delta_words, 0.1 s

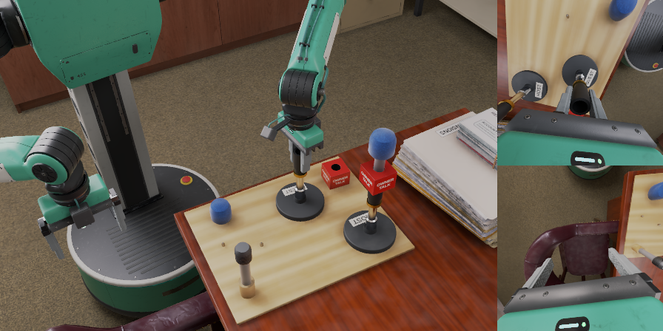R -342 788 635, 0 100 0, 86 0 50, 110. L 63 885 910, 0 100 0, -51 0 86, 31. Camera 1036, -4 70 71, 100 6 0

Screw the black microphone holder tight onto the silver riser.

R right 0 L down 4 near 1 cw 7 close 12
